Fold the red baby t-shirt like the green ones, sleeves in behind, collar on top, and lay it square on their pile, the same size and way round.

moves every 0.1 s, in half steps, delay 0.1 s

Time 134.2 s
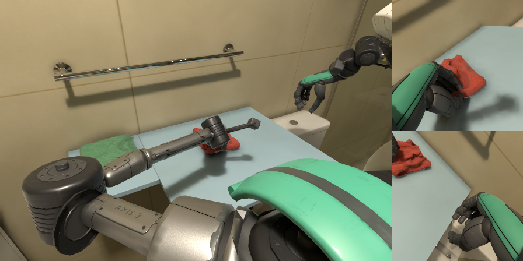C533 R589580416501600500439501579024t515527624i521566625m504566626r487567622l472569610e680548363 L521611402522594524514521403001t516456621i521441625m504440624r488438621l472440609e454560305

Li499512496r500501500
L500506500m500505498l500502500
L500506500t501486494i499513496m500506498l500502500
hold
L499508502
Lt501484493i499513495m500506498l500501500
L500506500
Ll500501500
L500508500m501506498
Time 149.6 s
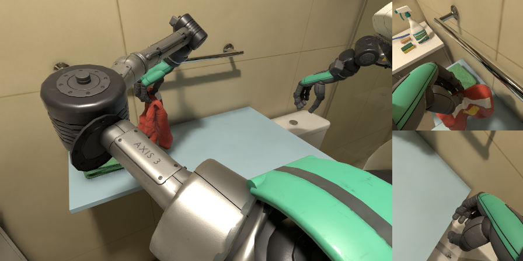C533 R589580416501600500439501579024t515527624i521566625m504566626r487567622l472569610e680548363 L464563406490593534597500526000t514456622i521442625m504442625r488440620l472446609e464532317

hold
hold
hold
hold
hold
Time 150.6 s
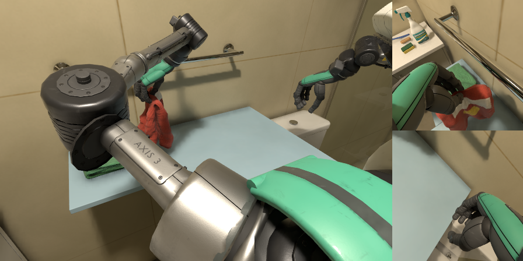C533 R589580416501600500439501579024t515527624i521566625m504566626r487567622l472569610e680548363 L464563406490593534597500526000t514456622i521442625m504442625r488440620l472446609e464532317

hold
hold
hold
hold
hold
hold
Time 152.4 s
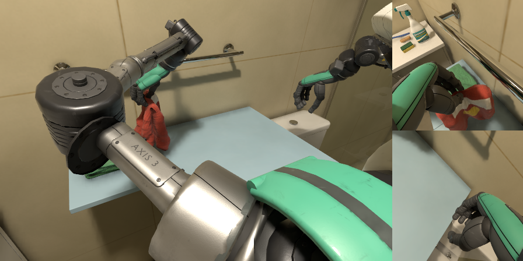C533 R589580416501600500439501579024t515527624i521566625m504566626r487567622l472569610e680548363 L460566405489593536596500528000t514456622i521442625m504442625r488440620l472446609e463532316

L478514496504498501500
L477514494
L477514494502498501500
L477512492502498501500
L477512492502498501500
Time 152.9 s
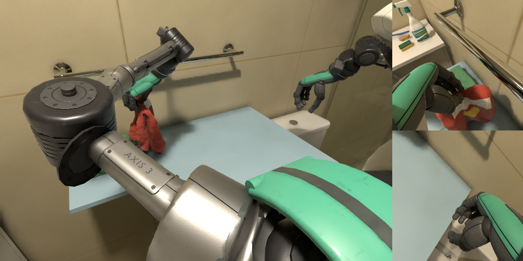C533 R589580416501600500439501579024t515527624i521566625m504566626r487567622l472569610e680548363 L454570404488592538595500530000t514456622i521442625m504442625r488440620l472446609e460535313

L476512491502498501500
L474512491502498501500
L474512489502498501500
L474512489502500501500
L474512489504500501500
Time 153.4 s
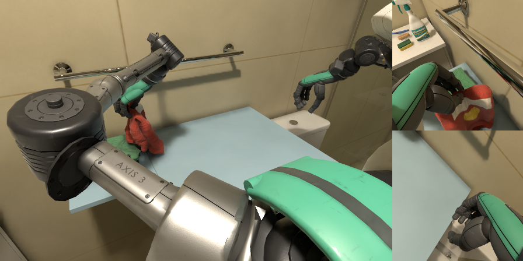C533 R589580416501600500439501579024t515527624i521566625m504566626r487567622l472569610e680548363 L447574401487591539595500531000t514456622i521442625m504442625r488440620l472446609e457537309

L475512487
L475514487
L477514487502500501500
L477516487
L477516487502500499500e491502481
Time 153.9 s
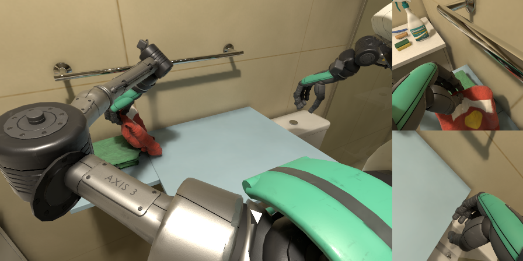C533 R589580416501600500439501579024t515527624i521566625m504566626r487567622l472569610e680548363 L441578398487590541595500531000t514456622i521442625m504442625r488440620l472446609e454540304

L475518487502500499500
L475516487502500499500
L475518487502500499500
L476518489502500499500
L476518489502498499500
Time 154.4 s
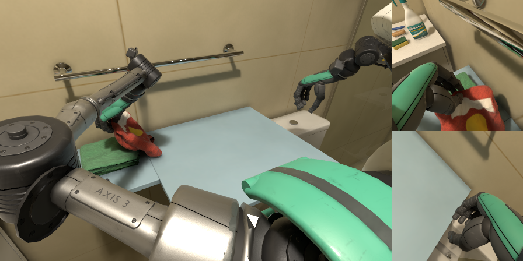C533 R589580416501600500439501579024t515527624i521566625m504566626r487567622l472569610e680548363 L434583395488589543595498531000t514456622i521442625m504442625r488440620l472446609e452541299

L479518488502498499500
L477516487502500499500
L477516487502500499500
L476518489503500497500
L478518490
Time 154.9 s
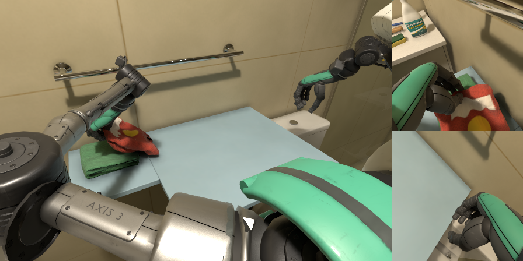C533 R589580416501600500439501579024t515527624i521566625m504566626r487567622l472569610e680548363 L429587392489589545595496531000t514456622i521442625m504442625r488440620l472446609e450544294

L477518487502500499500
L477518487502500499500
L479518488503500497500
L479516488
L480516490501500496500e497500487
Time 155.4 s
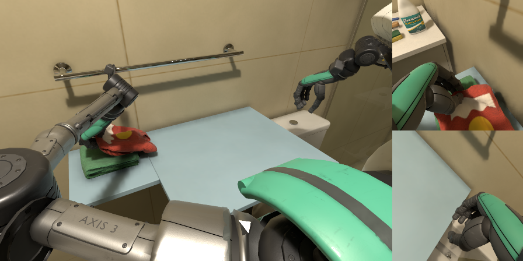C533 R589580416501600500439501579024t515527624i521566625m504566626r487567622l472569610e680548363 L423592389492588547595493531000t514456622i521442625m504442625r488440620l472446609e449546290

L480516490
L480512490501500498500
L480516488501500498500
L480514490501500496500
L480514490501500496500
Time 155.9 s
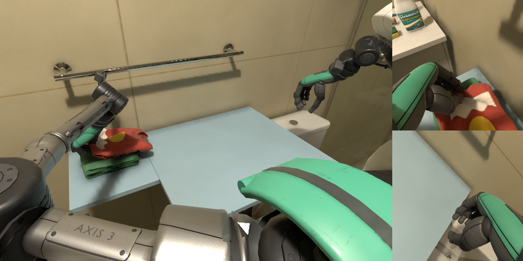C533 R589580416501600500439501579024t515527624i521566625m504566626r487567622l472569610e680548363 L418596387494588547595490531000t514456622i521442625m504442625r488440620l472446609e448547287

L480512490501500496500
L482514491501500496500
L484512491
L488510492501500498500
L491506495
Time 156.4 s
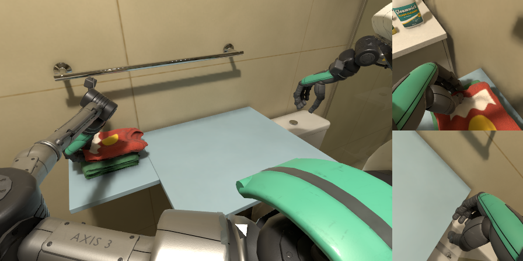C533 R589580416501600500439501579024t515527624i521566625m504566626r487567622l472569610e680548363 L414599385497588548594487531000t514456622i521442625m504442625r488440620l472446609e448548285

L494504498502500499500
L496502499
hold
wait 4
L499500498
L497500495498500499500
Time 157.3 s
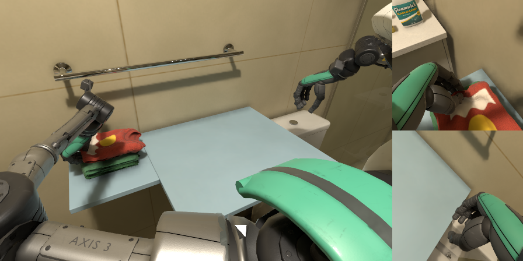C533 R589580416501600500439501579024t515527624i521566625m504566626r487567622l472569610e680548363 L413600384497587549594486531000t514456622i521442625m504442625r488440620l472446609e447549284

L496500493
L494500492
L494500492
L496502493
L496502493
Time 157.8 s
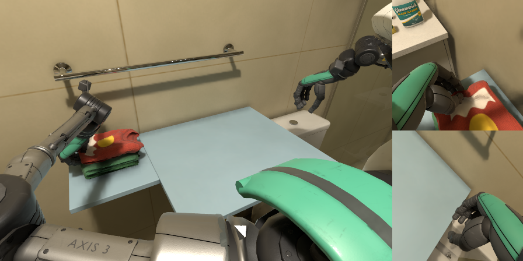C533 R589580416501600500439501579024t515527624i521566625m504566626r487567622l472569610e680548363 L412600383497588548594486531000t514456622i521442625m504442625r488440620l472446609e447549283

hold
L497500497
hold
hold
hold
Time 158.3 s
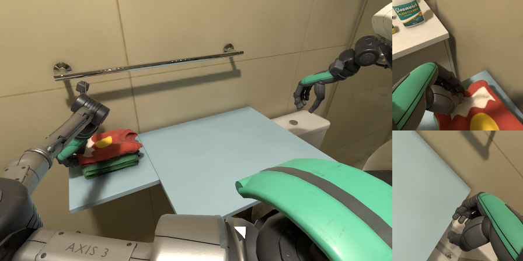C533 R589580416501600500439501579024t515527624i521566625m504566626r487567622l472569610e680548363 L411600382497588548594486531000t514456622i522442626m504442625r488440620l472446609e447549282

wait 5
Lt503484493i499514495
Lt503486494i499513495
L499500498t503487495i499512496
L497500497t502492497i499509497m500505498r500500501l500499500
L497500497t501502501i499503499m500501499l500495500
L495500496t501511503i499496500m500496500r499497501l500493500
L495500496i499498500m500498500r499500500l500494500
L495498496t500514501i500492500m500493500r500495500l500491500
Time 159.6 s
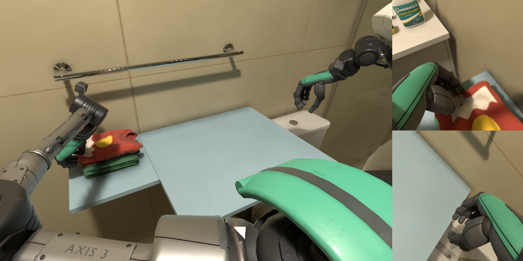C533 R589580416501600500439501579024t515527624i521566625m504566626r487567622l472569610e680548363 L410600381497588548594486531011t515466625i521440626m504440625r487439621l472439609e447549282

L494498498t500504500i500498500m500499500r500499500l500497500
L494500498t500506500i500495500m500495500r500495500l500493500
L495500496i500497500l500496500
L497496495t500503500
L497488495
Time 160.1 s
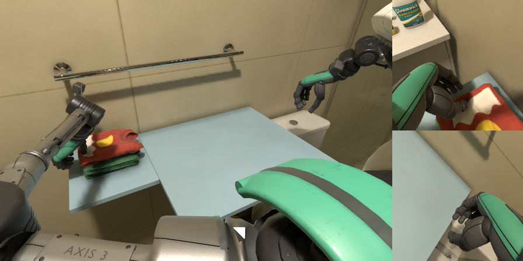C533 R589580416501600500439501579024t515527624i521566625m504566626r487567622l472569610e680548363 L409600380497588548594486531024t515473624i521434625m504434625r487434621l472431609e447549281

L500482494499502502500
L500476492499504504500
L501472490499506504500
L501470490499506504500
L503472488499506504500
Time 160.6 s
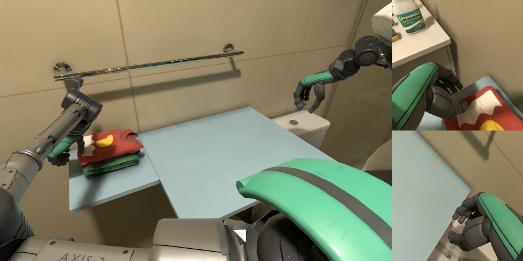C533 R589580416501600500439501579024t515527624i521566625m504566626r487567622l472569610e680548363 L409593378496588547596489527024t515473624i521434625m504434625r487434621l472431609e447548278

L505476489498508506500m500499500r500499500e500490479
L505478489498510506500e500492479
L505482489496512505500t500501500i500498500m500498500r500498500l500498500e500496477
L508484488495516503500e500498477
L508484488495520505500t500502500i500497500m500498500r500498500l500498500e501496475
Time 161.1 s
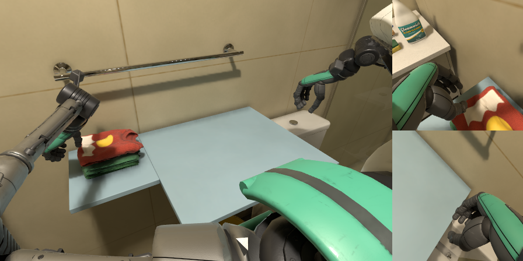C533 R589580416501600500439501579024t515527624i521566625m504566626r487567622l472569610e680549364 L410589376497589546598494518026t515473624i521433625m504432625r487432621l473430609e447547273

L508484486493522504500t500503500m500498500r500498500l500498500
L510482486492526506500i500498500
L513484485490528506500t500504500i500497500m500497500r500497500l500497500
L513488485490530506500t500502500i500498500
L513488485490532506500t500504500i500496500m500496500r500495500l500495500
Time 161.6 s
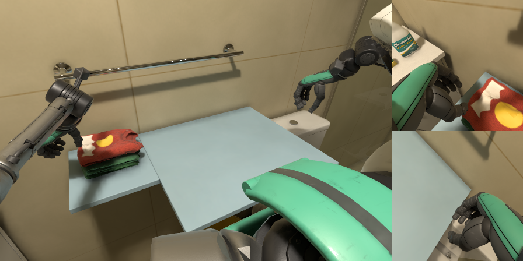C533 R589580416501600500439501579024t515527624i521566625m504566626r487567622l472569610e680549364 L413585372503592539600499495034t515477624i521429626m504429625r487428621l473427610e447547267

L513488485490532507500t500502500i500498500m500498500r500498500l500498500
L512488487490532507500t500505500i500495500m500495500r500495500l500495500
L511488489492532508500t500502500i500498500m500498500r500499500l500499500
L511490489492530508500t500506500i500495500m500495500r500495500l500495500
L511492489492530508500t500502500i500499500m500499500r500499500l500498500
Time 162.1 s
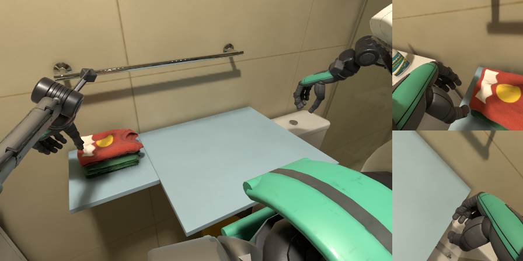C533 R589580416501600500439501579024t515527624i521566625m504566626r487567622l472569610e680549364 L417583368506595530594504467043t515482624i521424626m504424625r487424621l473422610e448547261

L513492489492530508500t500507500i500494500m500494500r500494500l500494500
L511492491493530509500t500502500i500498500m500498500r500498500l500498500
L513494491495532509500t500507500i500493500m500493500r500493500l500494500
L513494491493534509500t500501500i500499500m500499500r500498500l500499500
L515494492493534509500t500506500i500494500m500494500r500493500l500494499
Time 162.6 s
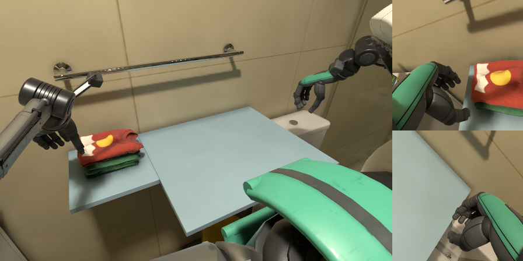C533 R589580416501600500439501579024t515527624i521566625m504566626r487567622l472569610e680549364 L420581365506598521579509439057t514489624i521418626m504417626r487417622l473415610e449548256

L515494492495536511500t501502500i500498500m500498500r500498500l500499499
L515494492497538512500t501507500i500493500m500493500r500493500l500496499
L515494492497538512500t500502500i500498500m501498500r500499500
L515494492497536512500t500507500i500493500m501493500r501494500l500496499
L515496492497534512500t500503500i500498500m500498500r501498500l500499500
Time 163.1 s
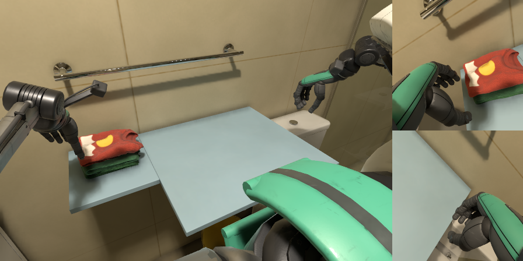C533 R589580416501600500439501579024t515527624i521566625m504566626r487567622l472569610e680549364 L424580363501599517553513417071t515496625i521410626m504410626r487410622l473410608e450549252

L512496493497534510500t500508500i500493500m500493500r500492500l500495499
L512496493500532508500t500503500i500497500m500497500r500497500l500498500
L510496493500528508500t500507500i500492500m500492500r500493500l500493497
L512496495500526508500t500503500i500497500m500497500r500497500l500496498
L509496496500522506500t500508500i500493500m500492500r500492500l500492496
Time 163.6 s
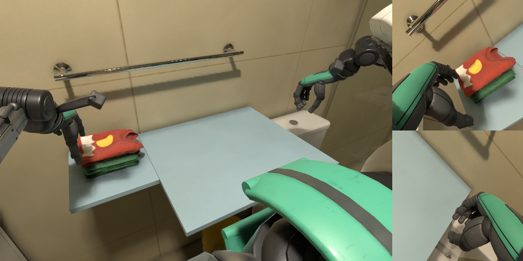C533 R589580416501600500439501579024t515527624i521566625m504566626r487567622l472569610e680549364 L427579361498599516531516406086t515503625i521402626m504403626r488403622l473405607e451550250

L507498496500518506500t500504500i500497500m500497500r500496500l499495498
L503498497501512504500t500508499i500493499m500492500r500492500l499493497
L502500499499508502500l499494497
hold
L502500501
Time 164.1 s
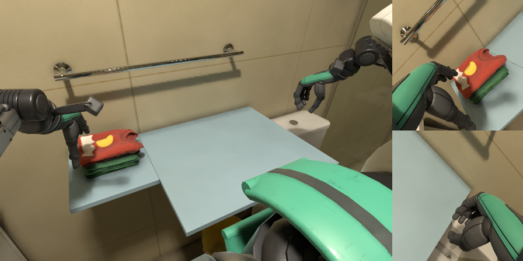C533 R589580416501600500439501579024t515527624i521566625m504566626r487567622l472569610e680549364 L427579361496599517520517404096t515512623i521397625m504394626r487393622l472397603e451550249

hold
hold
Lt505497501i500495498m500499499
Lt534476502i501488495m500491498r500497499
Lt557446489i503472484m500481496r499488496l498496498
Lt554419469i505465476m500467487r497479490l494491493
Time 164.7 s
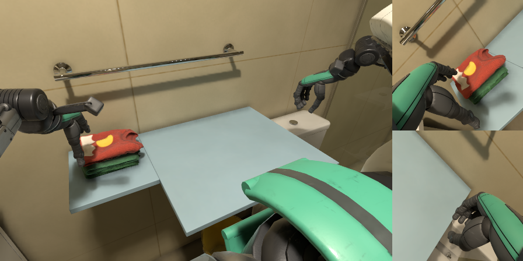C533 R589580416501600500439501579024t515527624i521566625m504566626r487567622l472569610e680549364 L428578361496599517521517404084t561479621i523379617m504380623r487386620l471394601e451550249

Lt517411453i505471477m500466483r496474485l490484485
Lt487434462i503484485m500478486r496475481l490485485
Lt478465480m500487489
Lt486488494i500499498m501493493r499491491
Lt491495498i500499498
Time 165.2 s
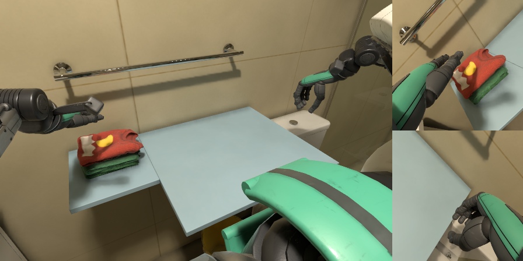C533 R589580416501600500439501579024t515527624i521566625m504566626r487567622l472569610e680549364 L428578361496599517521517404032t560399576i527357598m504349604r483357599l461380589e451550249

L500502500502500501500
L499504504504498501500i500499499
L499510510506496502500t499499499
L499518518510494503500
L499526525513492504500
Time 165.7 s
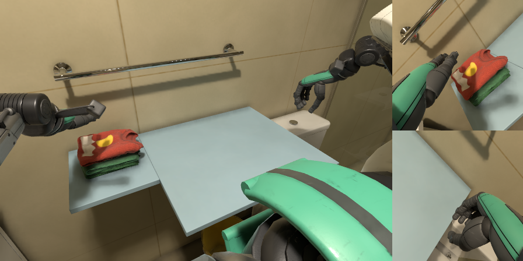C533 R589580416501600500439501579024t515527624i521566625m504566626r487567622l472569610e680549364 L427581364494597522523522405030t555396575i527356597m505347602r483355598l461380589e451550249

L496530528515490504500
L497532532515490504500
L497536534517490505500
L497538534517490505500
L497538532517490505500
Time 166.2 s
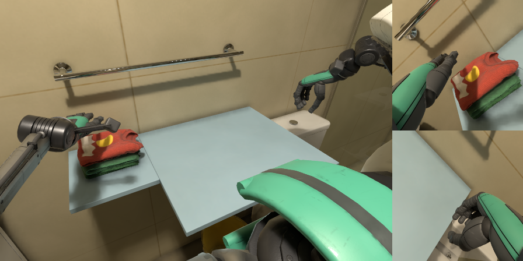C533 R589580416501600500439501579024t515527624i521566625m504566626r487567622l472569610e680549364 L426590373488593535531536412030t555396574i527356597m505347602r483355598l460380589e450551251

L500534531515490506500e493498517
L499532527513492506500e493496519
L500526523511494505500
L499528518508494502500
L499526518506496502500
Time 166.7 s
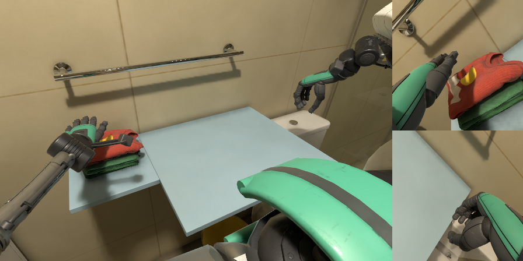C533 R589580416501600500439501579024t515527624i521566625m504566626r487567622l472569610e680548363 L426598379483589542535546418030t555396574i527356597m505347602r483355598l460380589e449551255

L497526518506496502500
L498528516505496504500
L498528514505494504500
L498526514
L500522515504496501500
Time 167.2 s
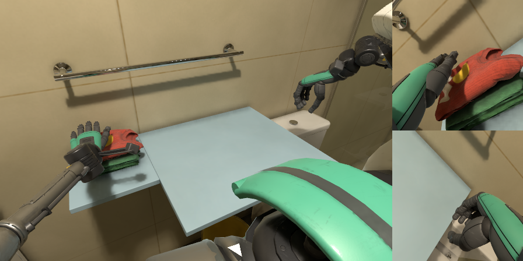C533 R589580416501600500439501579024t515527624i521566625m504566626r487567622l472569610e680548363 L425605383479587545537549421030t555396574i527356597m505347602r483355598l460380589e448553260

L499520512506496502500
L499518510
L500514508
L499510504501498502500
L499506502
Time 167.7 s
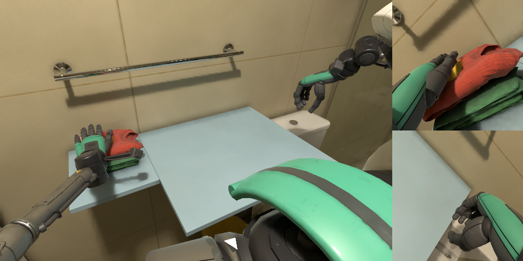C533 R589580416501600500439501579024t515527624i521566625m504566626r487567622l472569610e680548363 L425609386477586547538552423030t555396574i527356597m505347602r483355598l460380589e448555264

hold
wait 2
L500502500
L501506498
L501510498
L501512496
